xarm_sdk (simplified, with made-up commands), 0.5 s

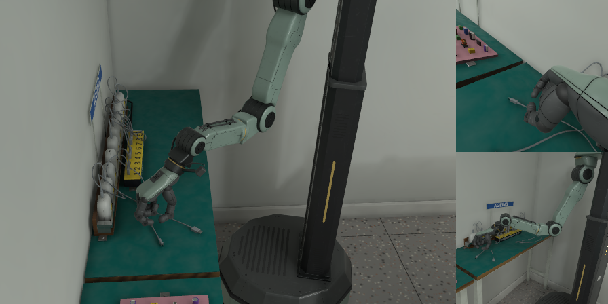R 400 567 40, -7 24 -97, 82 56 8, 4, tips 22 39 129, 24 74 130, 8 52 89, -13 48 80. Base. Camera 44 1732 1114, 11 -82 -56, -99 -15 4
arm.set_servo_cartesian([400.0, 566.8, 39.8, 175.2, -14.0, 125.7])
arm.set_gripper_position(33)
arm.move_thumb(22.3, 39.5, 128.5)
arm.move_index(24.0, 73.8, 130.2)
arm.move_middle(8.3, 52.2, 89.2)
arm.move_ring(-13.3, 48.3, 79.8)
base.move(0.0, 0.0, 0.0)

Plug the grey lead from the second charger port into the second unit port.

arm.set_servo_cartesian([394.4, 578.9, 29.0, 179.8, -20.9, 119.6])
arm.set_gripper_position(32)
arm.move_thumb(22.4, 39.5, 128.5)
arm.move_index(24.0, 73.7, 130.2)
arm.move_middle(8.3, 52.3, 89.4)
arm.move_ring(-13.3, 48.3, 79.9)
base.move(0.2, 0.0, 0.0)
